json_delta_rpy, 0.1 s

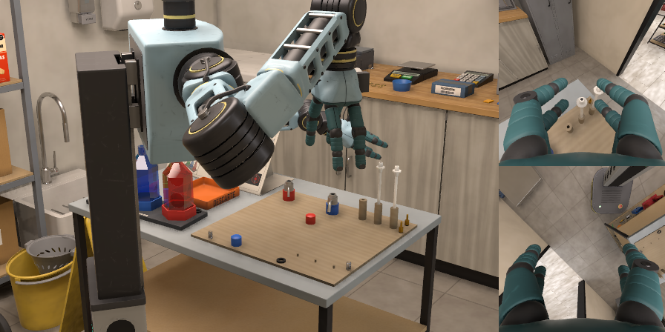R 242 -340 484, 0 0 -100, 0 100 0, 112, tips 19 -66 131, 19 66 131, -19 66 131, -19 -66 131. L 632 352 238, 88 -1 -47, -2 -100 0, 40, tips 18 28 131, 19 -28 131, -19 -28 131, -19 28 131. Base. Camera -156 -1362 839, 23 92 -33, 97 -25 -1

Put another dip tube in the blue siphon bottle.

{"left": {"position": {"x": 0.8, "y": 0.3, "z": -1.3}, "grip": 0.34, "thumb": {"thumb_x": 0.0, "thumb_y": -1.5, "thumb_z": -0.5}, "index": {"index_x": 0.0, "index_y": 2.6, "index_z": -0.6}, "middle": {"middle_x": 0.0, "middle_y": 1.5, "middle_z": -0.5}, "ring": {"ring_x": 0.0, "ring_y": -1.6, "ring_z": -0.6}}}
